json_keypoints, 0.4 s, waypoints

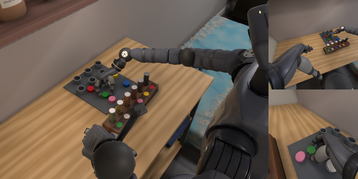R 649 -105 26, -29 46 -84, 85 53 0, 31, tips 15 22 125, 24 70 125, 6 68 125, -10 40 66, -21 39 60. L 334 286 363, -12 -50 -86, -99 10 8, 96, tips 15 12 123, 21 -106 124, 4 -106 125, -13 -107 122, -28 -104 102. Base. Camera 144 569 907, 32 -63 -71, -87 -50 5
{"right": {"points": [683.7, -160.0, 126.8, 627.3, -118.1, 26.2, 671.0, -91.0, 26.1], "thumb": [15.0, 22.5, 124.7], "index": [23.9, 69.6, 125.2], "middle": [6.0, 68.3, 125.4], "ring": [-9.7, 40.1, 66.0], "little": [-21.2, 38.6, 59.7]}, "left": {"points": [348.4, 345.8, 465.7, 276.1, 291.4, 367.8, 391.1, 279.6, 358.2], "thumb": [15.0, 12.0, 123.1], "index": [21.1, -105.7, 124.2], "middle": [4.0, -106.2, 125.3], "ring": [-12.6, -106.9, 121.5], "little": [-28.2, -104.4, 102.2]}, "base": [0.0, 0.0, 0.000]}

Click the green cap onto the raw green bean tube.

{"right": {"points": [677.9, -153.2, 166.3, 628.3, -107.1, 65.6, 658.4, -88.4, 65.5], "thumb": [15.9, 31.9, 122.6], "index": [23.8, 66.9, 125.0], "middle": [6.3, 66.1, 124.5], "ring": [-9.7, 40.1, 63.0], "little": [-20.2, 38.6, 56.7]}, "left": {"points": [348.7, 346.6, 465.7, 276.2, 291.8, 368.1, 391.2, 280.1, 358.3]}}
